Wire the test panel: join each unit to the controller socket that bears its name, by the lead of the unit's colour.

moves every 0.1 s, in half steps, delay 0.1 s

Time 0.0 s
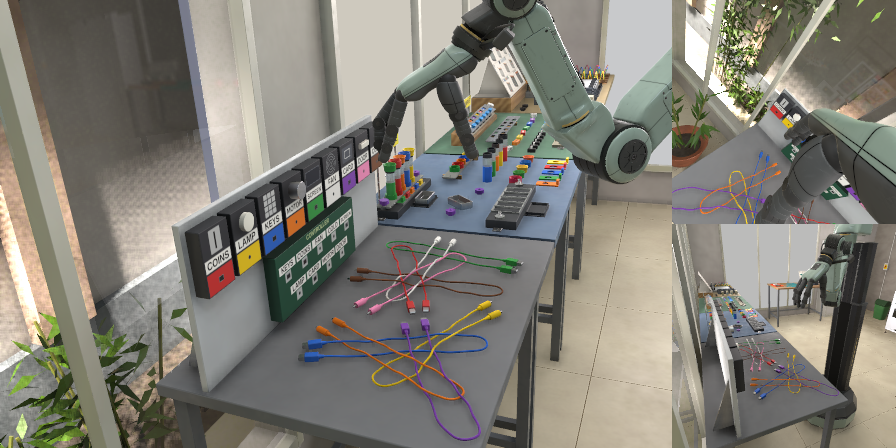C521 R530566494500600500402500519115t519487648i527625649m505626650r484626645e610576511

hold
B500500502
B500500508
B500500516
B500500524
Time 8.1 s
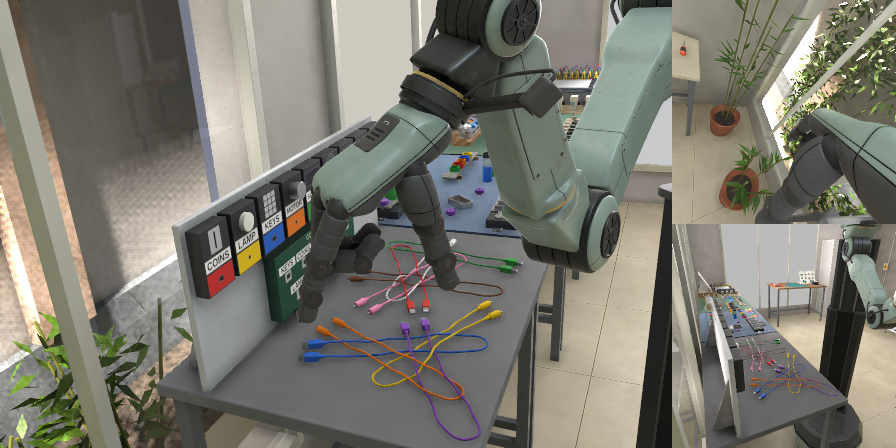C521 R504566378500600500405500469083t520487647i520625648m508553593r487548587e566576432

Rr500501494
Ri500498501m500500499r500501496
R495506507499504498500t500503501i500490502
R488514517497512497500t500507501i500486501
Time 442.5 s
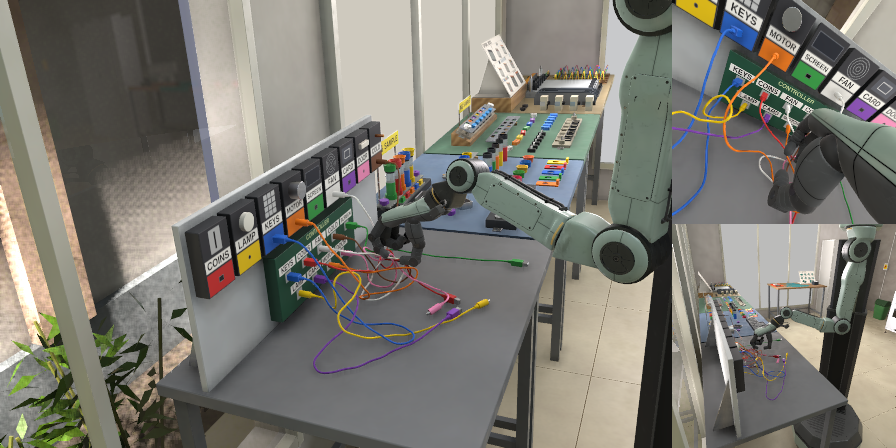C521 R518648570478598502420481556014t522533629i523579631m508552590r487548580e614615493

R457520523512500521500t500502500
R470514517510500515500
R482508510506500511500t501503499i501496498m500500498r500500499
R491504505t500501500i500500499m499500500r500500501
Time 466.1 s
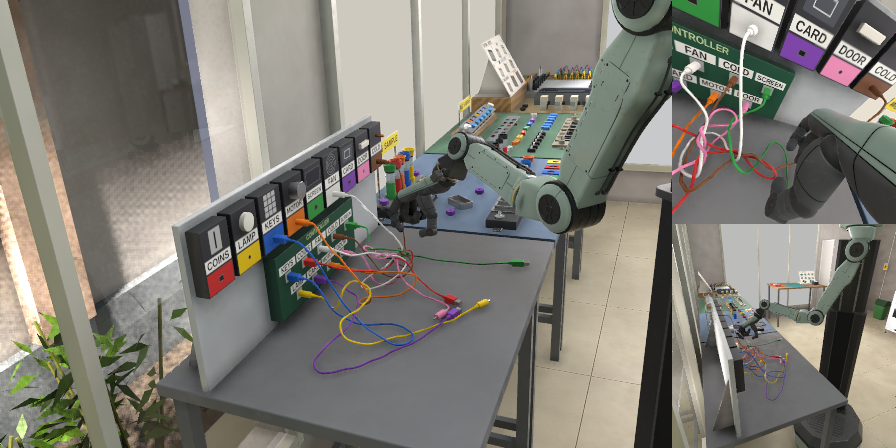C521 R534653617488598487427500569030t522522630i521591632m508552590r486548580e600606528

hold
R499502498502500499500t500503498i500497498
Rt500507498i501493498
R495506497503500497500t500509499i501491499
R493508495505500496500t500509500i501490500
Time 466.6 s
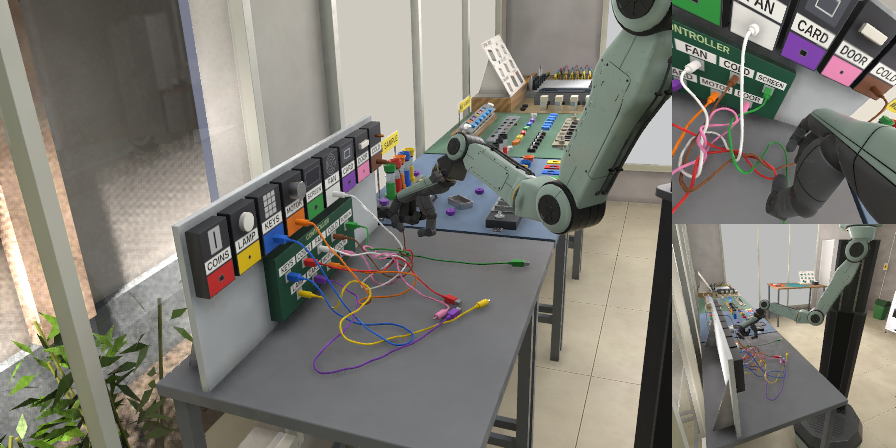C521 R533654617489599489427500569021t522528629i523584630m508552590r486548580e600606528

R493508495505500496500t501507500i501495500
R492508496505500496500t500501500i500499500
R491510495505500493500t500497499i500498499m500500499r500500499
R492510494505500493500t500496500i500499500m500500501r500500499
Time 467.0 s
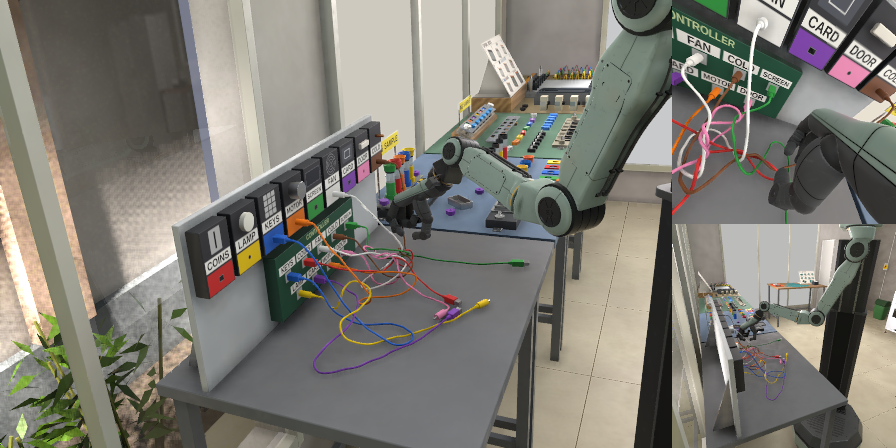C521 R532656616493599492427500568014t522533629i523579630m508552589r486548580e599607526

R493508495505500496500t500501500i500498500m500500501r501500500
R492508496505500496500t500504500r500500501
R493512495505500496500t500501500m500500499
R493516495505500496500t501502499i501496499m500500498r500500499
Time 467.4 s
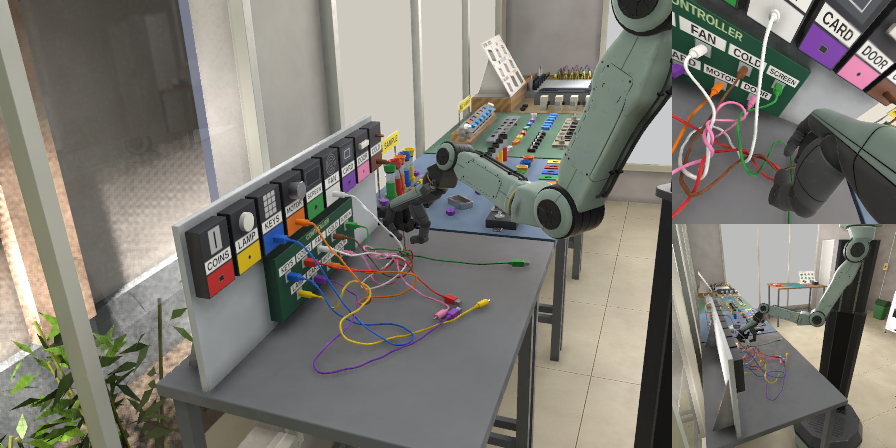C521 R530658615496600496427500568012t522534629i523577630m508552590r487548580e599607525

R495522497505500496500t500501500i500499500m500501500r500500499
R496528495505500496500m500500501
R497530497505500496500t500501501r500500501
R497528497503500497500i500501500
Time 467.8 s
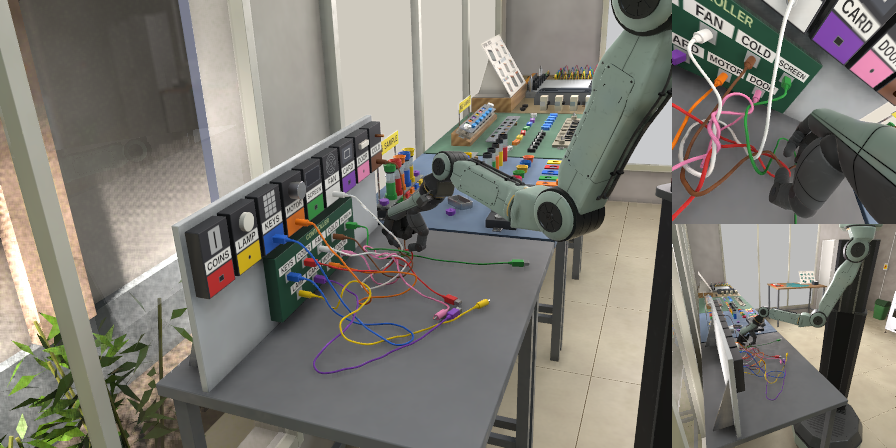C521 R530664614499600499427500568010t522535629i523576630m508552590r487548579e598608523

R500526497503500497500
R503524497
R505522496
R505520496
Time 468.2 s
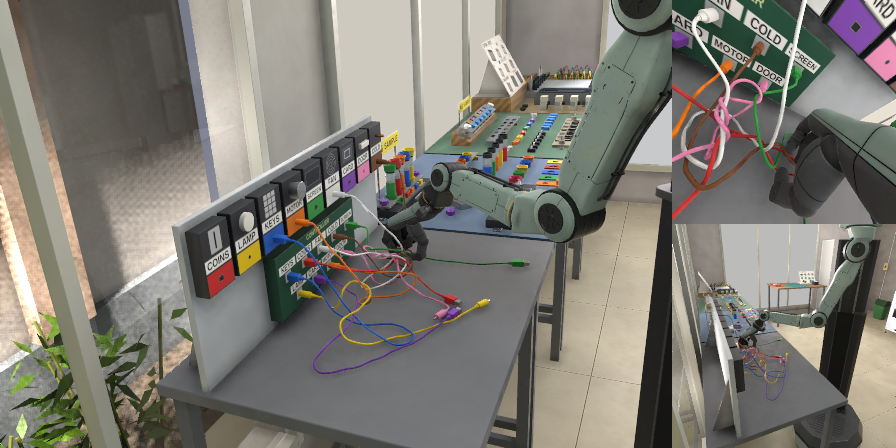C521 R530669614500600500427500568010t522536629i524577630m508552590r487548580e598608522

R505520496
R503518497
R502514499
R502510499
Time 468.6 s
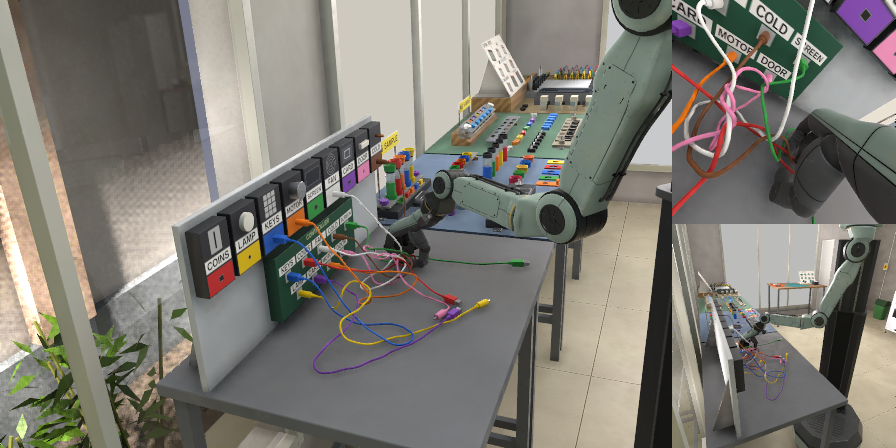C521 R531673613500600500427500568010t522536629i524577630m508552590r487548580e599608522

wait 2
Rm500501500
hold
Rt500501499i500499500
Rt500505500i500496501
hold
Rt500503500i501495500
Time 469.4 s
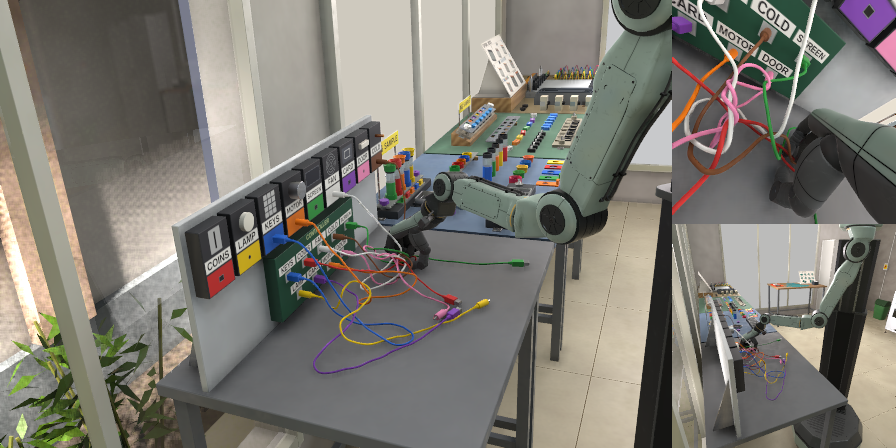C521 R531674613500600500427500568006t522538629i524575631m508553589r487548580e599608522

Rt500501500i501494500
Rt500501500i501494500
Rt500502500i501495500
Rt500504500i501494500m500499500
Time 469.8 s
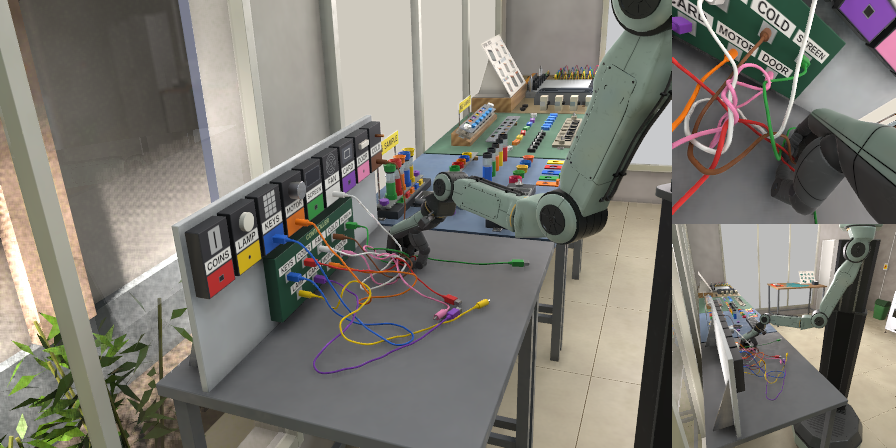C521 R531674613500600500427500568001t522541629i525569631m508553589r487548580e599608522

Rt500504500i500494500
Rt500504500i500495499
Rt500504499i501495498
Rt500505499
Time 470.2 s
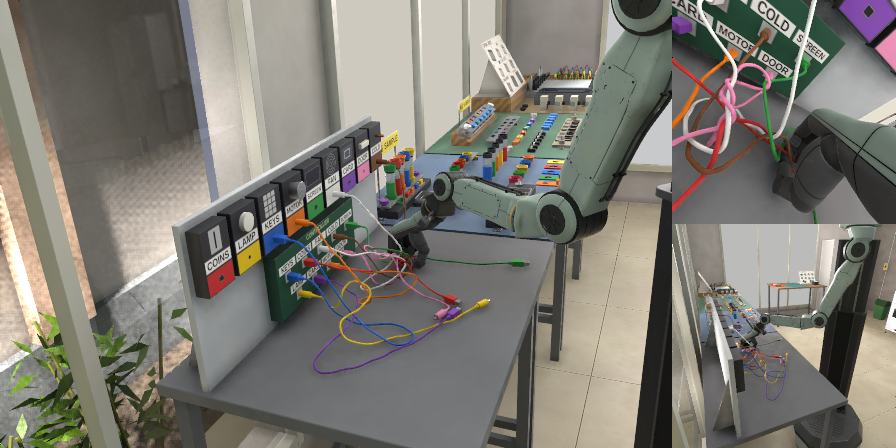C521 R531674613500600500427500568000t523545629i525562631m508552589r487548580e599608522

Ri500499499
Rt500502498i500497498r500500499
Rt500505497i501494496m500500498r500500497
Rt501507496i502491495m500500496r500500496
Rt501508496r500500496
Rm500500496r500500496
